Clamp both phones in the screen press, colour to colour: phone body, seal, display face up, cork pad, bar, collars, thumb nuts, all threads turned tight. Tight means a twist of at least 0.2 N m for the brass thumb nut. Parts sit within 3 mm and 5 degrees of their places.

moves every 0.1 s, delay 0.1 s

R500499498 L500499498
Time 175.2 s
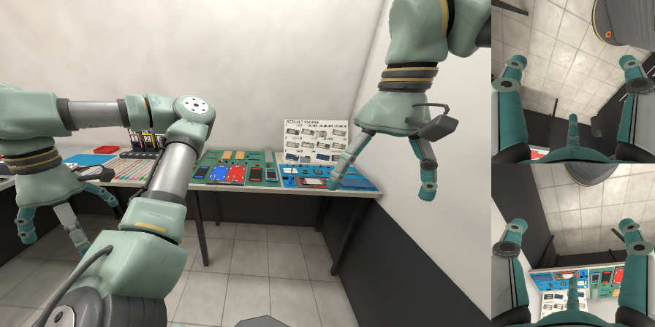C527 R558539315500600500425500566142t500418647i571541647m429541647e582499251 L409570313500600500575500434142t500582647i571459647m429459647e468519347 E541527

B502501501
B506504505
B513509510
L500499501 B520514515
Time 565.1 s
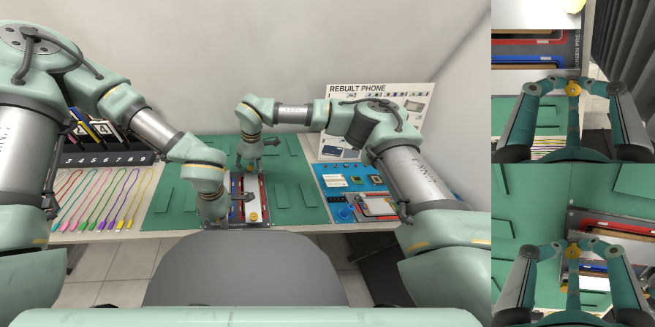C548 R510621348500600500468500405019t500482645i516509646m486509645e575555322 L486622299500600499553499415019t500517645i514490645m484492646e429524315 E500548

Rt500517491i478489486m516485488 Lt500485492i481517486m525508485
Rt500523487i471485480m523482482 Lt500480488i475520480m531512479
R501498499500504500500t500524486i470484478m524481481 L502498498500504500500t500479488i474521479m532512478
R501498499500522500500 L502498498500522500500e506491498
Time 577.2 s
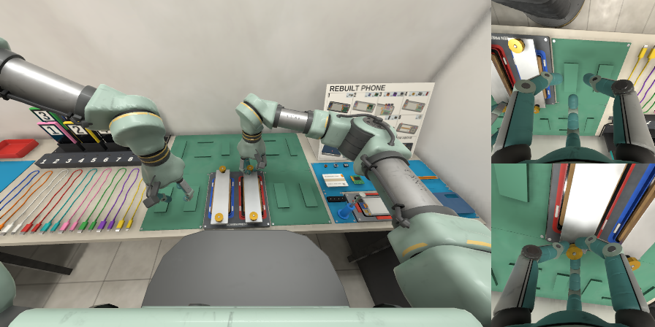C548 R511621348500600501403500523017t500485645i517503645m487512646e575565321 L457604310500600500418500443038t500527647i524486646m477487647e404503291 E500548

Rt501521487i463506479m522469476
Rt501514493i474501487m516478486
Rt500503499i494500498m504494498
Rt500499500i501500500m499500500
Rt500498499i501502500m498501500
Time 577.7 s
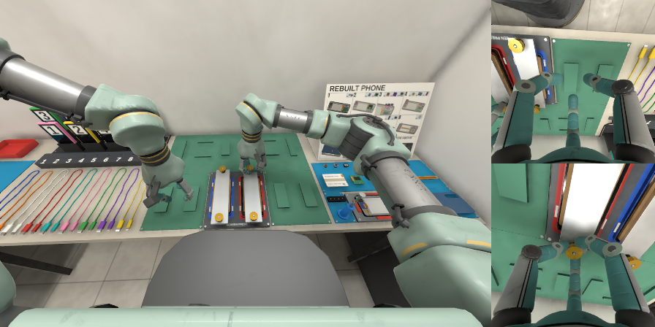C548 R510621348500600501403500524020t500483646i519501645m487513646e575565321 L457604310500600500418500443038t500527647i524486646m477487647e404503291 E500548

Rt500498499i502504500m496501500
Rt500495500i503506500m494502500
R500499499t500492501i505508501m493501501
Rt500492501i504510501m494500501
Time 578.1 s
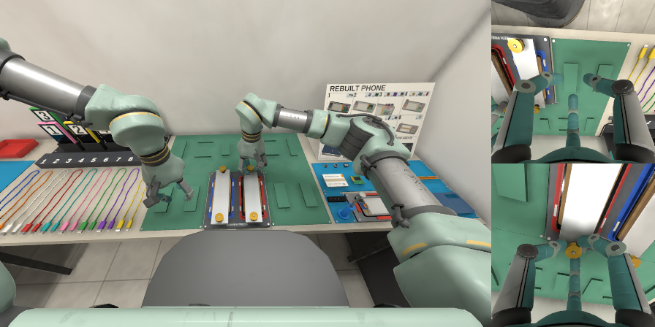C548 R510621348500600501403500524030t500478646i522507645m481514646e575565321 L457604310500600500418500443038t500527647i524486646m477487647e404503291 E500548

Rt500496501i501506501
hold
Rm499500500
Ri500501500m499500500
Rt500499500
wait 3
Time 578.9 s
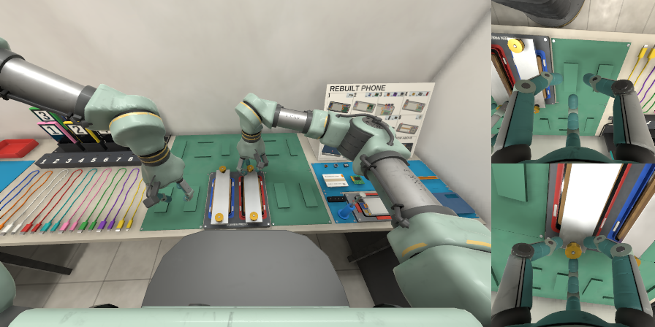C548 R510621348500600501403500524038t500473647i524514646m477514647e575565321 L457604310500600500418500443038t500527647i524486646m477487647e404503291 E500548

hold
R501497499
R501491499
R501482499
R504471498
R510464497
R525463496
